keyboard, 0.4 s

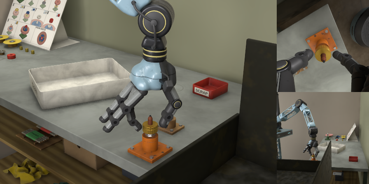R 28 510 980, -5 100 -1, -95 -5 -30, 48, tips 0 -36 176, 30 124 157, 0 35 178, -30 120 161. Camera 603, 0 40 92, 100 1 0

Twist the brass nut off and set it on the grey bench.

> x8 thumb 0 4 0 middle 0 -5 0
